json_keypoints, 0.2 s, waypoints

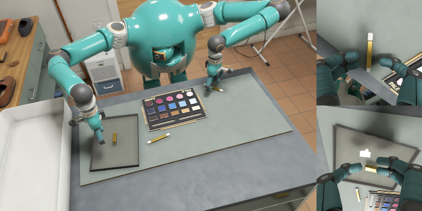R 555 -383 86, 0 0 -100, -99 -16 0, 27, tips 0 -23 129, 12 21 130, -12 22 130. L 374 154 30, 0 0 -100, 69 -73 0, 39, tips 0 28 129, 12 -27 130, -12 -27 130. Base. Camera 1187 -213 877, -67 8 -74, 22 97 -10
{"right": {"points": [554.1, -382.6, 205.6, 578.0, -378.9, 85.7, 531.1, -386.4, 85.5], "thumb": [0.0, -22.9, 129.1], "index": [11.5, 21.5, 130.3], "middle": [-11.5, 21.8, 130.4]}, "left": {"points": [374.1, 154.1, 150.2, 393.9, 133.2, 30.1, 353.7, 175.7, 30.3], "thumb": [0.0, 28.2, 129.1], "index": [11.5, -27.5, 130.3], "middle": [-11.5, -27.3, 130.3]}, "base": [0.0, 0.0, 0.000]}

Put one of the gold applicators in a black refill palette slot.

{"right": {"points": [553.6, -382.5, 205.8, 577.5, -379.0, 85.8, 530.7, -386.5, 85.7], "thumb": [0.0, -22.1, 129.2], "index": [11.5, 20.9, 130.2], "middle": [-11.5, 21.7, 130.3]}, "left": {"points": [374.5, 153.8, 150.0, 392.6, 134.8, 29.9, 355.9, 173.5, 30.1], "thumb": [0.0, 24.2, 129.1], "index": [11.5, -23.5, 130.3], "middle": [-11.5, -23.3, 130.3]}, "base": [-0.1, 0.2, 0.000]}
